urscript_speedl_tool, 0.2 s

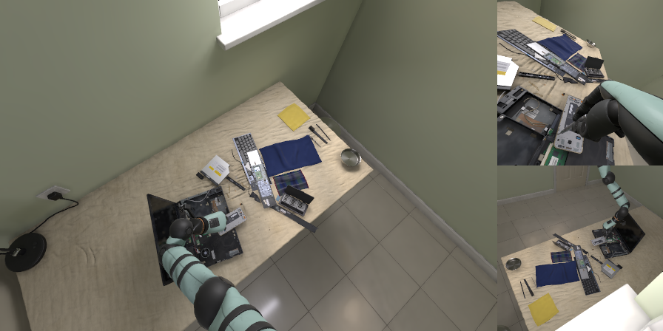R -136 900 111, -8 100 6, 95 5 30, 0, tips 15 38 124, 21 53 125, 5 51 125, -12 43 55, -28 40 51. Base. Camera 1777, 0 93 38, 100 0 0

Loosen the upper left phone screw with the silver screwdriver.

speedl(in_tool([0.010, -0.015, -0.004, -0.20, -0.06, -0.94]), a=5)
rq_move(255)
set_thumb([0.000, 0.000, 0.000])
set_index([0.000, 0.000, 0.000])
set_middle([0.000, 0.000, 0.000])
set_ring([0.000, 0.000, 0.000])
set_little([0.000, 0.000, 0.000])
set_base([0.000, 0.000, 0.00])
